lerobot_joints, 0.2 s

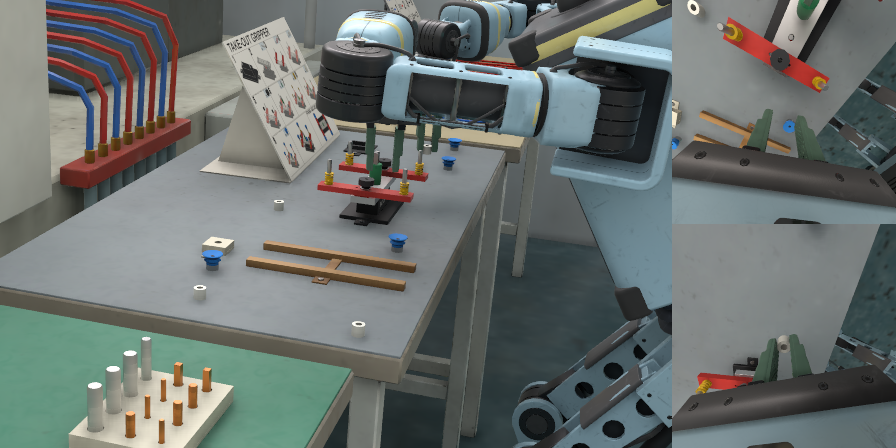R joints 131 66 -104 131 -88 84 -46, 391 -281 90, 0 0 -100, -94 -35 0, 17. L joints 123 20 -87 112 94 -92 18, 411 32 129, 0 0 -100, -96 -27 0, 32. Torso joints 371. Base. Camera 68 1643 581, 24 -92 -32, -96 -27 6
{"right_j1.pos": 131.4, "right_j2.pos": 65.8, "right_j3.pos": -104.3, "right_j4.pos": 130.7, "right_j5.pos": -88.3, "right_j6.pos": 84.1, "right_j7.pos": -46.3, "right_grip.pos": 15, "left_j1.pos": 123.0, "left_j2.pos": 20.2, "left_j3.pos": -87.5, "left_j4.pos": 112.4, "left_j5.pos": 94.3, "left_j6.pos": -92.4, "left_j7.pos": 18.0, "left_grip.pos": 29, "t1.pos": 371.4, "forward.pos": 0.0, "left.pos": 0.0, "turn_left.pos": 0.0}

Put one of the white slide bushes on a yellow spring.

{"right_j1.pos": 132.5, "right_j2.pos": 58.4, "right_j3.pos": -100.9, "right_j4.pos": 131.5, "right_j5.pos": -84.4, "right_j6.pos": 85.4, "right_j7.pos": -38.3, "right_grip.pos": 8, "left_j1.pos": 121.4, "left_j2.pos": 27.9, "left_j3.pos": -87.8, "left_j4.pos": 113.6, "left_j5.pos": 92.5, "left_j6.pos": -92.3, "left_j7.pos": 12.3, "left_grip.pos": 29, "t1.pos": 371.2, "forward.pos": 0.2, "left.pos": -0.2, "turn_left.pos": 0.0}
